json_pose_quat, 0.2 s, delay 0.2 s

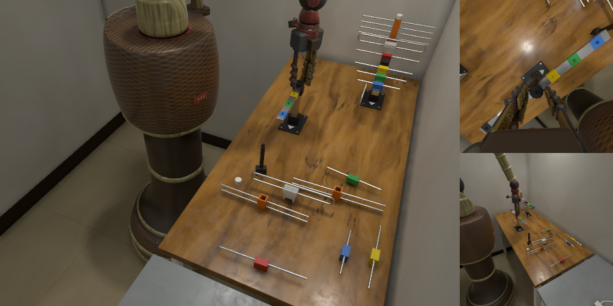R 394 283 187, 0 0 -100, -26 -96 1, 39. Base. Camera 1010 -637 851, -53 51 -68, 69 72 0
{"arm": {"position": [0.394, 0.283, 0.187], "rotation": [0.003, 0.991, -0.133, -0.001], "gripper": 0.039}, "base": [0.000, 0.000, 0.000]}

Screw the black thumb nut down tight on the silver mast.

{"arm": {"position": [0.395, 0.283, 0.187], "rotation": [0.002, 0.948, 0.318, -0.004]}}
